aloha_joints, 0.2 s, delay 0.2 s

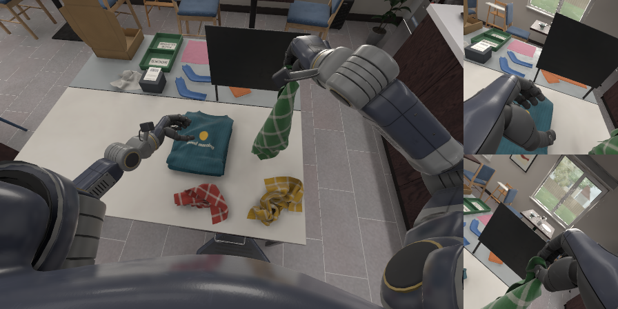R joints 39 68 -69 118 30 -77 49, 530 -77 1345, 41 12 -91, 87 24 43, 0, tips 15 46 121, 20 58 125, 4 57 124, -13 54 122, -28 56 109. L joints 103 49 -120 105 54 -16 54, 469 215 1121, 35 -74 -57, -90 -43 0, 52, tips 15 -13 124, 21 -80 126, 4 -80 125, -12 -81 122, -28 -83 110. Torso joints 839. Base. Head 8 62. Camera 97 10 1681, 46 7 -88, 14 -99 0
[1.803, 0.857, -2.096, 1.834, 0.945, -0.277, 0.938, 0.54, 0.015, -0.013, 0.124, 0.021, -0.080, 0.126, 0.004, -0.080, 0.125, -0.012, -0.081, 0.122, -0.028, -0.083, 0.110, 0.684, 1.190, -1.204, 2.051, 0.519, -1.349, 0.856, 0.00, 0.015, 0.046, 0.121, 0.020, 0.058, 0.125, 0.004, 0.057, 0.124, -0.013, 0.054, 0.122, -0.028, 0.056, 0.109, 0.839, 0.000, 0.000, 0.000, 0.141, 1.081]

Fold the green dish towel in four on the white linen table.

[1.802, 0.856, -2.096, 1.834, 0.945, -0.277, 0.938, 0.55, 0.015, -0.013, 0.124, 0.021, -0.080, 0.126, 0.004, -0.080, 0.125, -0.012, -0.081, 0.122, -0.028, -0.082, 0.110, 0.765, 1.181, -1.184, 2.022, 0.693, -1.193, 0.656, 0.00, 0.017, 0.057, 0.116, 0.020, 0.048, 0.121, 0.004, 0.055, 0.123, -0.013, 0.055, 0.122, -0.028, 0.055, 0.109, 0.839, 0.000, 0.000, 0.000, 0.141, 1.080]
